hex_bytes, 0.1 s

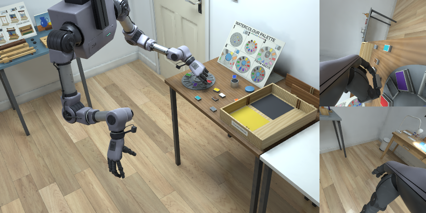R -241 1178 1118, 33 94 8, -48 24 -84, 96, tips 15 -12 123, 26 105 124, 5 106 125, -16 106 122, -40 102 103. L 176 1248 1843, 59 81 6, -25 12 96, 19, tips 14 -22 124, 22 -68 126, 5 -44 65, -12 -41 58, -27 -38 53. Base. Camera 1307, -5 61 79, 100 8 0

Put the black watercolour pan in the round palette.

8008008008008008000008008008008008008008008008008008008008008008007DB8BD7F085F821879F578008008008008008008007F37FA7FE7F07F3800800800800800800
